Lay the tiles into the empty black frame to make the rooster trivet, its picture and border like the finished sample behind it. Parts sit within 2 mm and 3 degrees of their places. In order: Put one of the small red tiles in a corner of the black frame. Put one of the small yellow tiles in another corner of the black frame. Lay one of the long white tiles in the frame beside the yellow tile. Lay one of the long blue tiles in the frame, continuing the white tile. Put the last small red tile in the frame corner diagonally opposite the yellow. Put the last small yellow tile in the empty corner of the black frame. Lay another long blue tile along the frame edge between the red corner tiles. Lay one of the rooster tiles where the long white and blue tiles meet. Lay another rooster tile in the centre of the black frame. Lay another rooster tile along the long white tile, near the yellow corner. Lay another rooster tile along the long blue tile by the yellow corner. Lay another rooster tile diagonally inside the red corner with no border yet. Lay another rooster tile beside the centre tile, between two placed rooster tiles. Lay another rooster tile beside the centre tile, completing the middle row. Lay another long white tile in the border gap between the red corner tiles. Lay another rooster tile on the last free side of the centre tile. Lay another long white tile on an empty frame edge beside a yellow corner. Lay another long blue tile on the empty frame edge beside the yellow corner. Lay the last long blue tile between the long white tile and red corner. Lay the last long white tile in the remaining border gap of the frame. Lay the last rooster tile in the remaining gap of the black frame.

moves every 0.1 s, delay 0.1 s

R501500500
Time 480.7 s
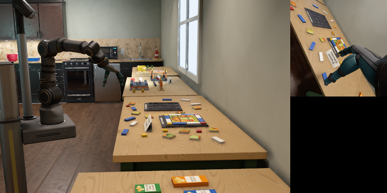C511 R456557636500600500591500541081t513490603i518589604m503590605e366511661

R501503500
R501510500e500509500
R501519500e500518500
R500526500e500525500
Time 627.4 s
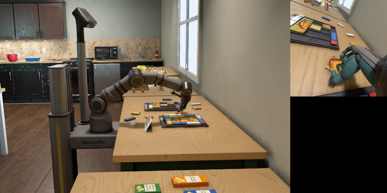C511 R555614714467593518549500587033t513508592i513571593m505536562e487552662

hold
hold
R499504500500501500500
R499509500500502500500
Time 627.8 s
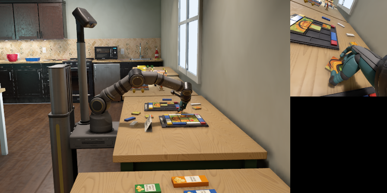C511 R555614715467593518549500587033t513508592i513571593m505536562e487552662

R499511500
R499510500
R500506499
hold
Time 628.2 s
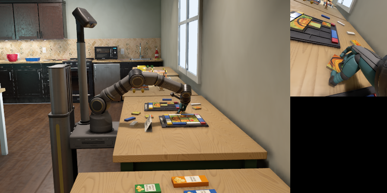C511 R554618715467593519550500586033t513508592i513571593m505536562e487553662

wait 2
Rt500503499i500497499
Rt501509498i501491499
Rt501505500i500498500
Rt500502500i500498500m500500499
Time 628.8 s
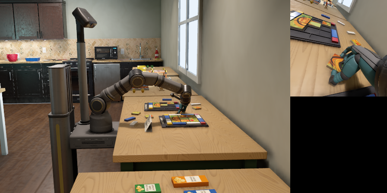C511 R555618715467593519550500586029t513510591i513568592m505536562e487553662

R500499500t500503500i500496499m500500497
R500497500
R500492500t500505498i501495498m500500497
R500481500t500506498i501494498m500500497
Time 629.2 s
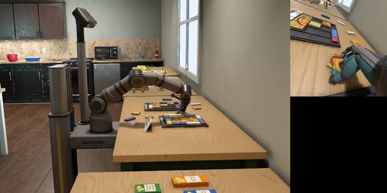C511 R555618715467593519550500586028t513511592i513568592m505536559e487553662

R500472500
R500474499m500500497
R500484499t500504499
R500493499
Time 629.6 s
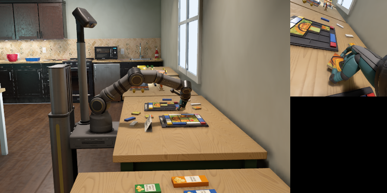C511 R555611715468593519550500586027t513512591i513568591m505536556e485551662

Rm500501498
hold
hold
hold
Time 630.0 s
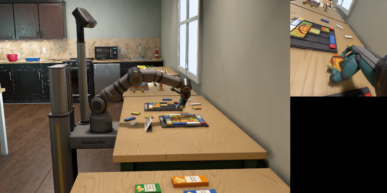C511 R555609715467593519550500586027t513512591i513568591m505537554e485550663

B500505500
B500513500
B500523500
B500532500
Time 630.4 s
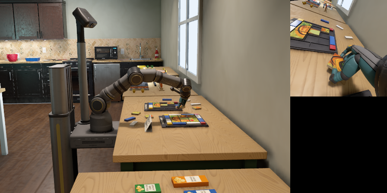C511 R554609718467593519550500586028t513512591i513568591m505537553e485550665

B500540500
B500548500
B500555500
B500560500
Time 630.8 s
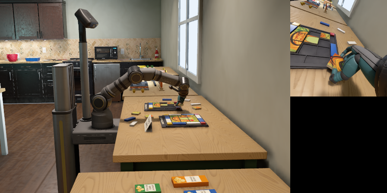C511 R554609736467593519550500586028t513512591i513568591m505537553e484550681

B500565500
B500568500
B500570499
B500570499
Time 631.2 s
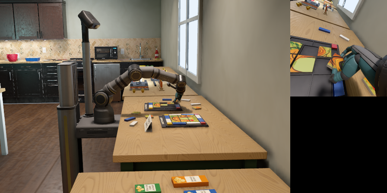C511 R552609765467593519550500586028t513512591i513568591m505537553e483550709

B500569500
B500567500
B500564500
B500560500
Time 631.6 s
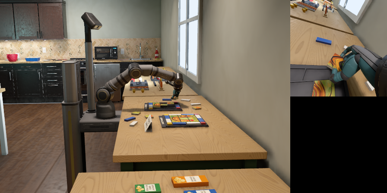C511 R551609794467593519550500586028t513512591i513568591m505537553e482550738

B499554500
R500499499 B499546500
B500538500
B501530500
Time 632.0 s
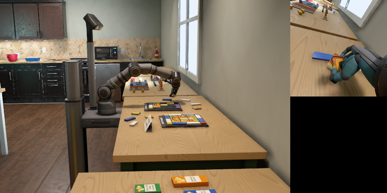C511 R550609816467593519550500586028t513512591i513568591m505537553e481550762

B500522500
B500512500
hold
hold
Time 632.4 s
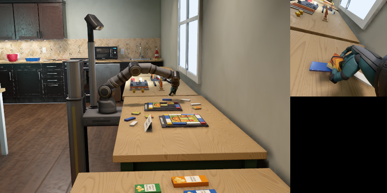C511 R550609825467593519550500586028t513512591i513568591m505537553e480550772

hold
hold
hold
hold
R499496496500504500500
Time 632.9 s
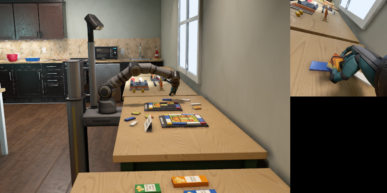C511 R550609824467593519550500586028t513512591i513568591m505537553e480550772

R497492493500510499500
R495492487499518498500
R492495482498526498500
R491498477497533498500
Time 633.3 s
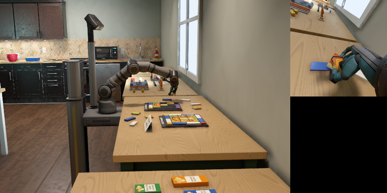C511 R549607822470593522559500581028t513512591i513568591m505537553e476546770

R489499474497538497500t499504499m500501499
R488499472496541497500
R487500471495542498500
R487500472495543499500
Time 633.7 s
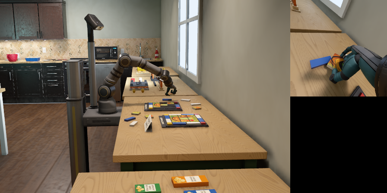C511 R546607814484595528588500548028t513512591i513568591m505538553e461534771

R488500473495542499500
R489499475496539499500
R491498477496536500500
R491499478496535501500
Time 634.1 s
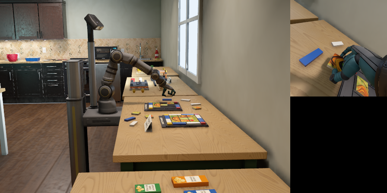C511 R542608804500596527600501499028t513512591i513568591m505538553e447527778

R492499478496536501500
R492499476495538501500
R492498474495541501500
R492498473495542502500
